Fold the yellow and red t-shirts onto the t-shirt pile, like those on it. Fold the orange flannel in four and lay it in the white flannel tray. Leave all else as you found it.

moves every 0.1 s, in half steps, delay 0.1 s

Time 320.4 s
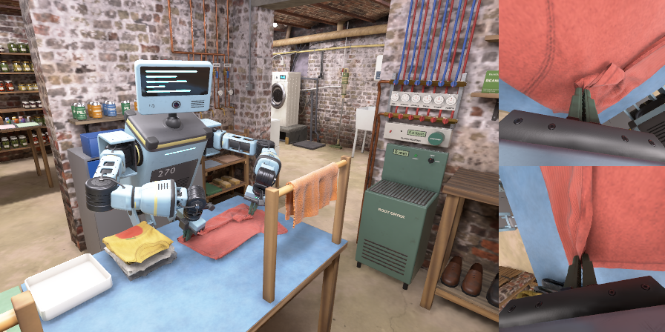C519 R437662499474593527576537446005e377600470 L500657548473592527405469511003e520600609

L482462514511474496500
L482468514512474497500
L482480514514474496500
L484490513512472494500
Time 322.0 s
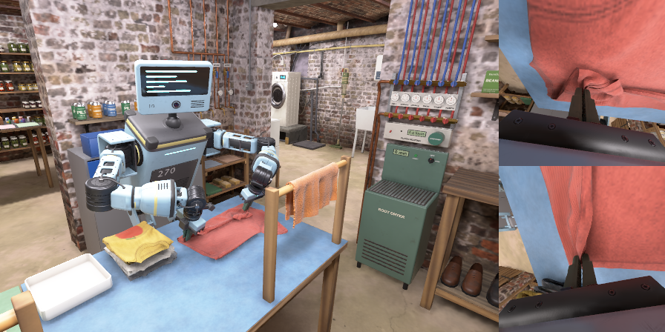C519 R437662499474593526576537446005e377600470 L494657553467588533426498433003e521597611

L505514497
hold
hold
hold
L496488502
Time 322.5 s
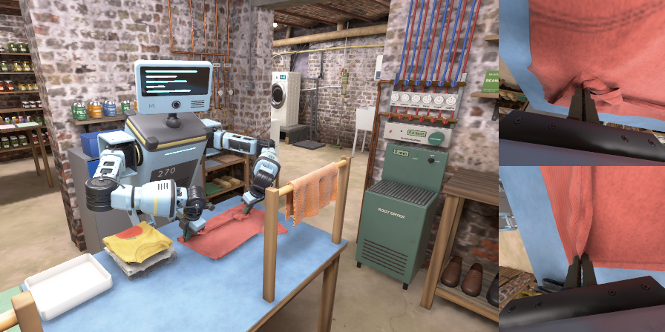C519 R437662499474593526576537446005e377600470 L495659553467588533429500429003e520599610

R499498502498500499500 L492474504
R498496503 L484460508
R498496503497500498500 L479450511e505470509
R497496500497500498500 L476446511
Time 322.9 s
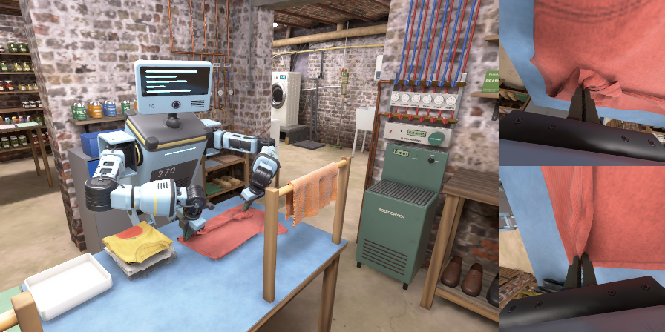C519 R437661499474593526576536446005e376600470 L493654554467588533429500429003e521597612

R496496502497500498500 L473446514
R496494502498500496500 L469450516
R496492502498500496500 L466452517
R495492503495500496500 L461460520
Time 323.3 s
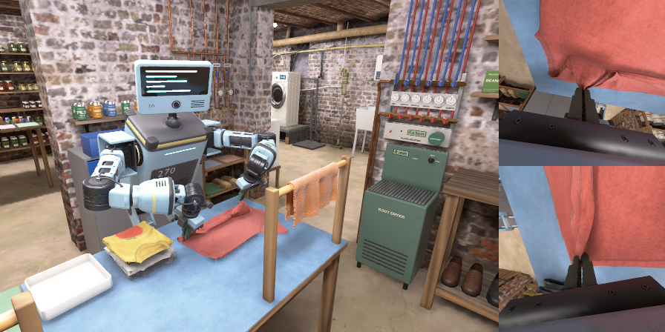C519 R436660500477594524577532445005e374599469 L486641557467588533429500430003e522589615

R495492503495500496500 L459466523
R493492505495500496500 L455474525
R493492505495500496500 L450480527e503486510
R493492505498500496500 L448482527e501482506
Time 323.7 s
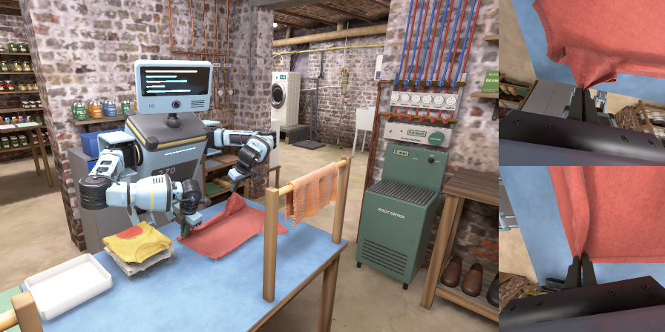C519 R435658501480596520578528444005e372597469 L477634563467588533429500430003e523586617

R492492507498500496500 L449486529
R491492505495500496500 L448492530
R489492507495500496500 L448498530
R489494507497500495500 L451508530502498501500
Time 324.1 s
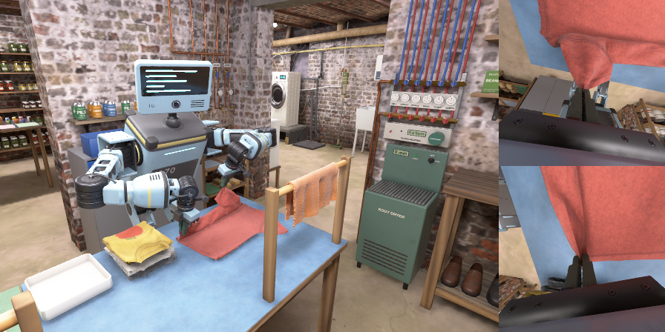C519 R433657502482597518579525444005e370596468 L467632568467588533429500430003e523585617

R488496508497500495500 L454520530503500502500
R488496508495500496500 L456530529503500505500
R491496508495500496500 L464532523
L493514505
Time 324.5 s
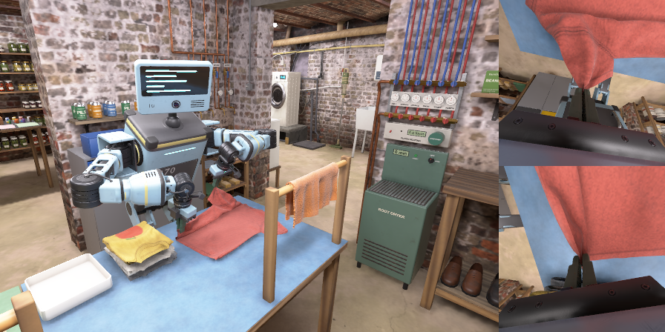C519 R431656504486598515580520443005e367596468 L456636575466587535429500429003e523588617

R501500498502500501500 L524492486502500501500
R507502495505500504500 L543482475e502484507
R508504493503500505500 L548480472
R507504495502500504500 L551482471
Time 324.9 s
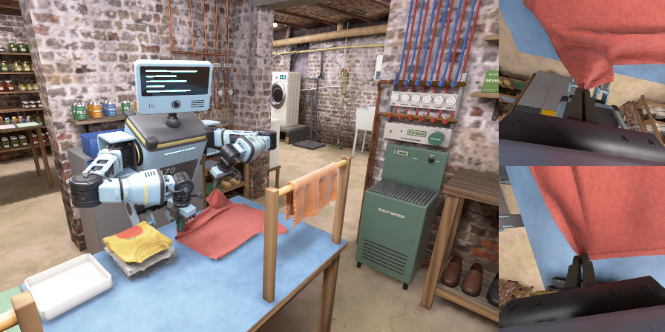C519 R431656503485598515579521443005e368596468 L461635573464587535429500429003e523587618

R508504496503500502500e512494502 L551486471
R509504495505500504500 L551498471
R512506492505500504500 L549510470502500501500
R509508492505500504500 L548520472
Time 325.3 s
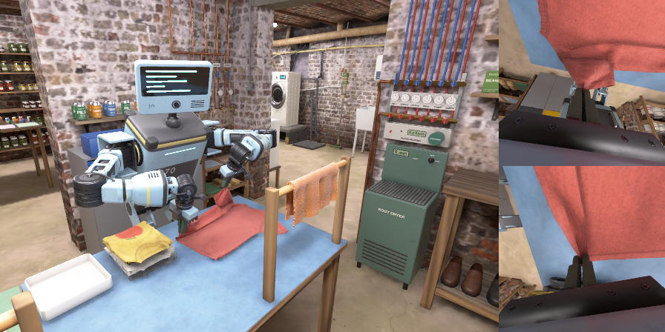C519 R433657502482597518579525444005e370596468 L472634566464586535429500429003e523587617

R509508492505500504500 L545528475503500500500
R509508495503500505500 L541534477503500500500
R509508495503500505500 L539538477503500502500
R508510493506500505500 L537542479503500502500
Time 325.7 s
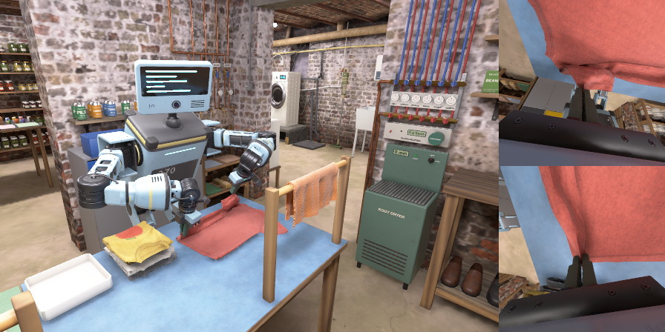C519 R435658501479596521578529444005e372597469 L481639561463585537429500429003e522590615

R507510495506500505500 L535546479503500502500
R505510497503500505500 L531548481503500502500e492518481
R505510497503500505500 L527548486503500502500
R504508498505500504500 L519540489502500501500
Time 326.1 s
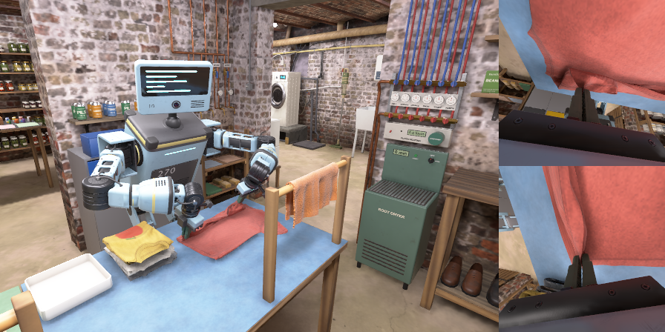C519 R436660500476594524577534446005e375599469 L488649556461583540429500429003e521595611

R501506498 L512530494502500501500
L505516497
hold
hold
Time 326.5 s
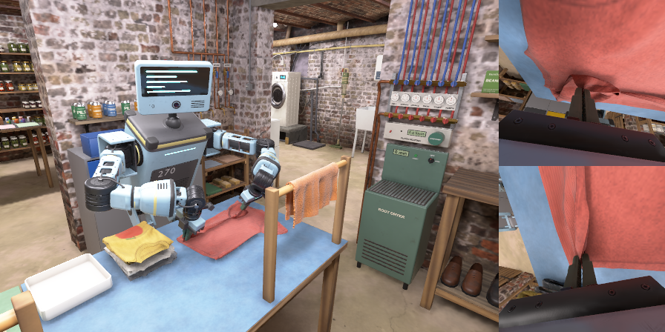C519 R437662499474593526576537446005e376600470 L491655555460582541429500429003e520599608

hold
hold
L508504496498500499500
L515510491497500498500
L517514488497500498500
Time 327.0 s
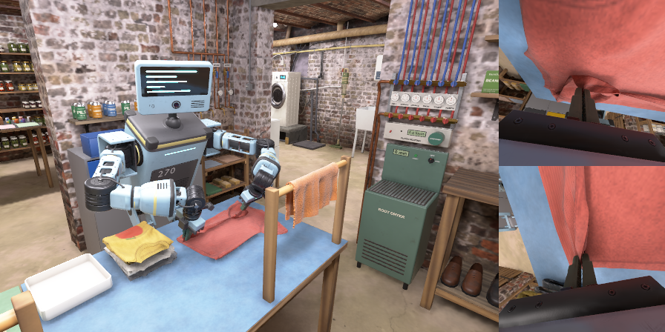C519 R437662499474593526576536446005e376600470 L492656554460582540429500430003e520599608

L514514488498500496500
L509508492
hold
hold
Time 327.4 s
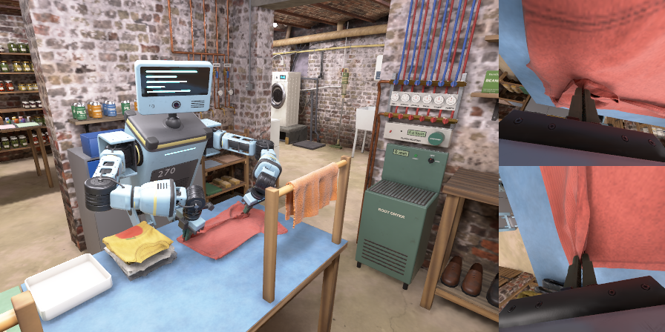C519 R437662499474593526576536446005e376600470 L495658552462584539429500429003e519600607

hold
hold
R503502500502500501506 L504502498498500499510
R505502497500500500511 L507504495497500498511
R507502495498500499500 L509504495497500498500
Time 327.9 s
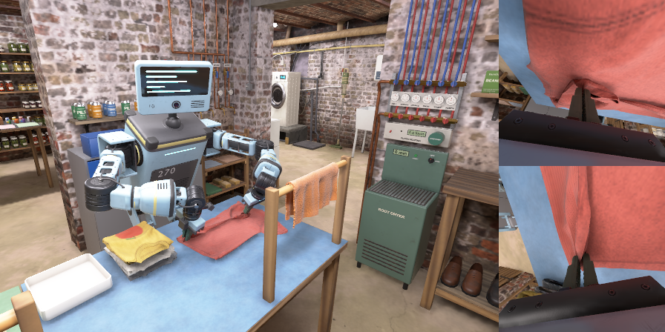C519 R437662499474593527576537446011e376600470 L495658552462584539429500430006e519600607

R508500493497500498503 L511504493495500496500
R511500493495500496500 L513504490494500495500
R512500492494500495500 L517502488495500493500
R513500490495500493500 L518502486497500495500
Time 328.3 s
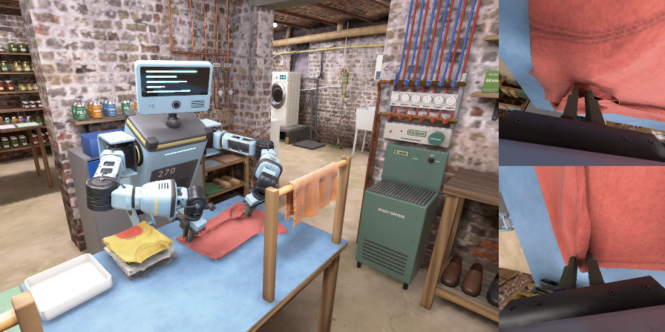C519 R439662498475594525577534446019e377600470 L498659550464586535429500430014e519600607

R516500490497500495504 L518504486495500496503
R516500490495500496500 L518504486495500496500
R515500491495500496500 L517502488495500496497
R511500493 L515502491497500498500
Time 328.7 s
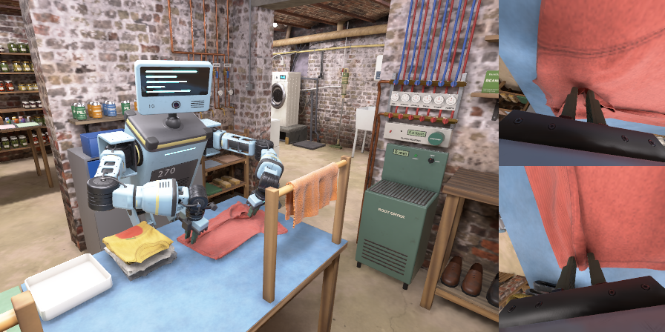C519 R442662496479595521578530445023e378599470 L502660547467589533429500429017e518599605

R508500493498500499500 L511502493498500496500
R504500495498500499500 L505502497
L501500498500500500500
hold
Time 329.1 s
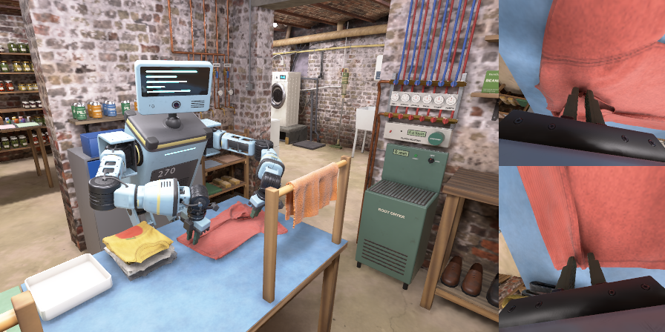C519 R444662494480596520578527444023e379599471 L504660545470590531429500430014e518599605

hold
L500500500500500500503
hold
hold
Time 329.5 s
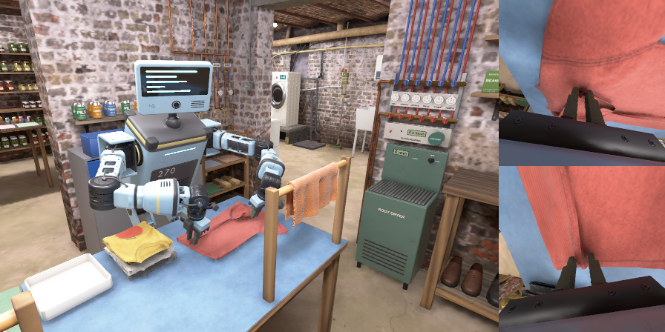C519 R444662494480596520578527444023e379599471 L504660545469590531429500429017e518599604

hold
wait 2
R502494501498500499503 L503492500496506499500
R503488500497500498505 L507484498491512498506
R505480497497500495500 L512476494487520497500e505476509
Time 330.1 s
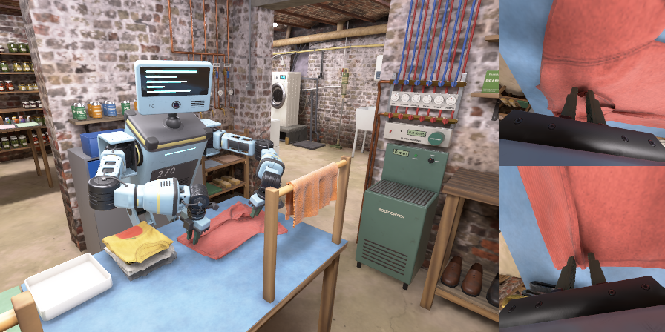C519 R444661494481596519578526444028e379599470 L505659545471591530427499432017e518599605

R508476493495500493503 L519472492482524496511
R513472490492500494500 L524470486481528495500
R517474488492500494500 L525474484482528496503
R517476488495500493500 L524474483482528496500
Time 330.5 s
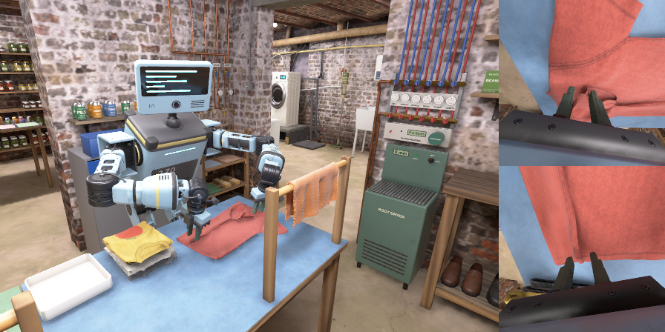C519 R446656493485598514579520443031e378596470 L509653543478595523415493447031e519594607

R517480488497500495503e504482501 L524478483485528496500
R518482486495500496500 L521480483488530496500
R520484485494502495500 L521484483488532496503
R522486482494502495500 L524486483490532497500
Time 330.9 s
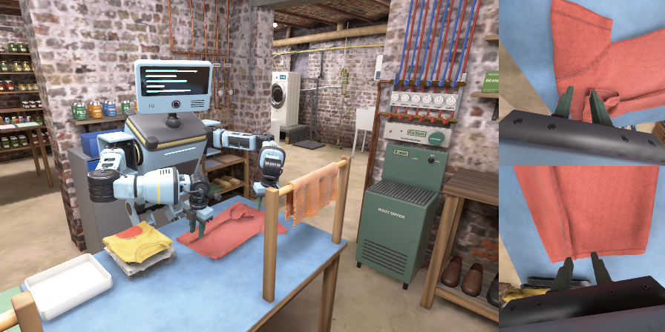C519 R450651490489599511580515442034e380593470 L514648539485597517405491469034e519591607

R525484479495502496503 L525484481490532497500
R525484479497502495500 L525484479490532497500
R526486477497502495500 L525486479490532497500
R526488477495502496500 L525488479491532495500
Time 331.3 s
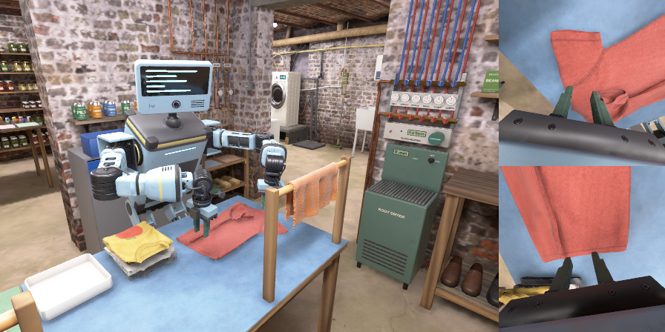C519 R455648485493599508580510440037e382591471 L519645535491599512401491494034e519590606

R526490480494500495503 L526490480491532495504
R525492481494500495500 L523492480490530497500e498492493
R522494482495502496500 L521494481490530497500e498492496
R521498483497502498500 L522498479491532495500e496498489
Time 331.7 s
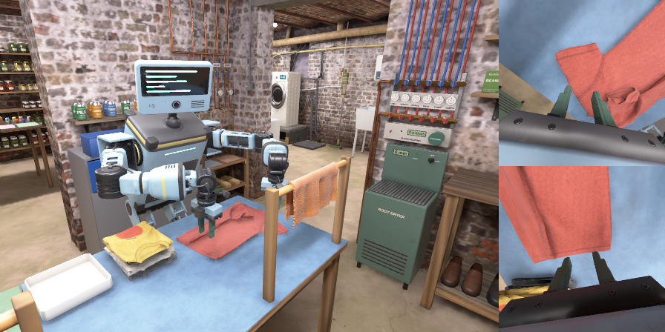C519 R461646480496600503579505439040e386590473 L525643530496600505402495521038e518588604

R522502485498502496500 L525504479494534495500e492502484
R522510485498504496500 L526516480495534496500e491506485
R520516485497504498500 L525522481495532496500
R517522488497502498500 L523528480494532495500
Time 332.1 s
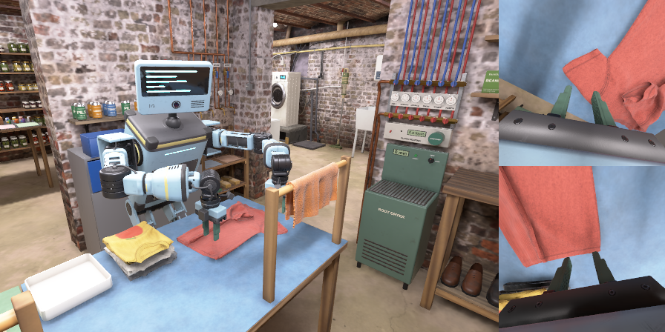C519 R466647477499600502578502437040e390591474 L531646525499600501411499546038e516590600

R516526490 L521534481495530493500
R512526492498502499500e509506505 L514532486497526495500
R507520495498502499500 L510526490497518498500
L505514497498510499500
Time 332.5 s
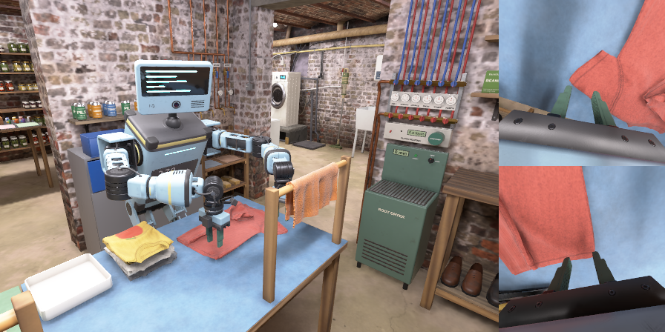C519 R468653475500600500577500436040e392593475 L534652522502600498421503562038e514593598

R500502500
R500500500 L500498500
hold
hold
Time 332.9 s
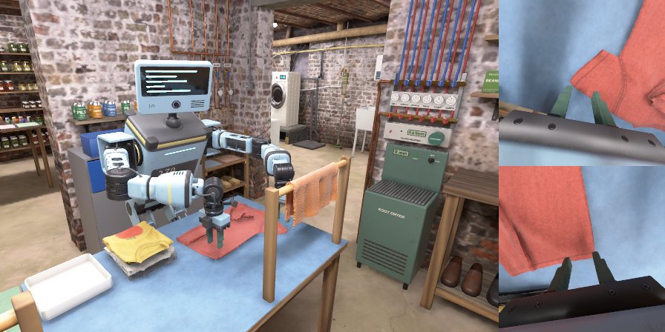C519 R468653475500600500577500436040e392593475 L534653522503600498423503563038e514594598

hold
L487498507
L472494516502500501500
L459490526503500505500
L448490533505500507500
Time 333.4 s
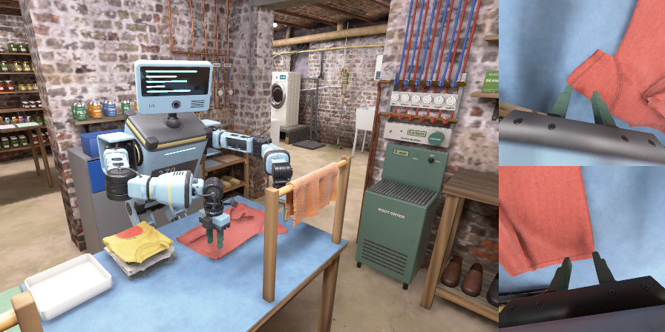C519 R469653475500600500577500436040e392593475 L531652524502600498423503563038e516593600

L444490535505500507500e516490531
L441490535505500507500e514488527
L440490537506500505500
L441492535506500505500
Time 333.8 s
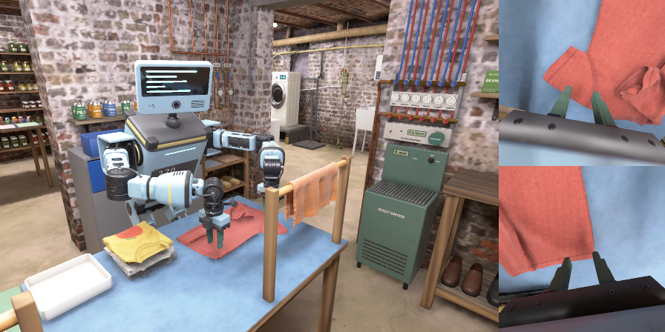C519 R468653475500600500577500436040e392593475 L519650531498600502423498563038e520591607

L441492535505500507500
L441494535507498508500
L441496535508500509500
L440498537508500509500e504496514
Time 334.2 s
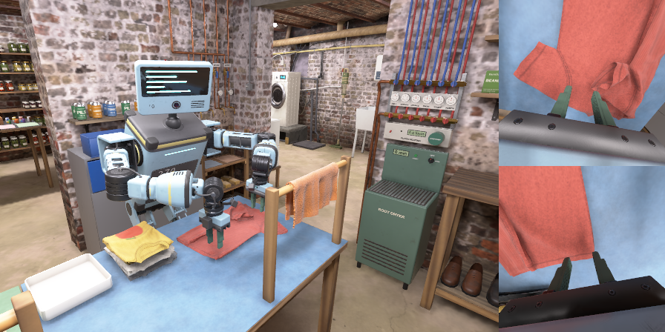C519 R469653475500600500577500436040e392593475 L506648539494600506422492562038e522591612

L440500537507500508500
L440502534505500507500
L441508535505500507500
L441510535506500505500
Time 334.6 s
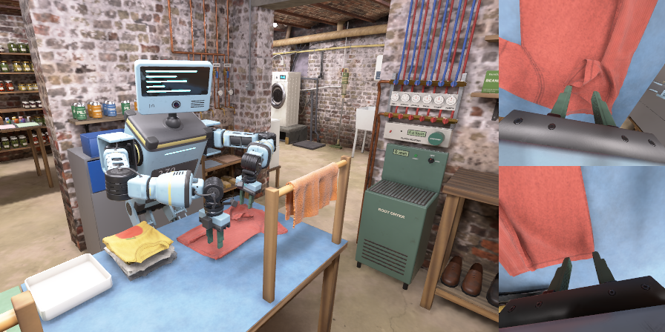C519 R468653475500600500577500436040e392593475 L493648547489599511423485562038e522591615

L441514535508500506500
L445520531507500508500e500510500
L459536523507500508500
L476546511505500507500
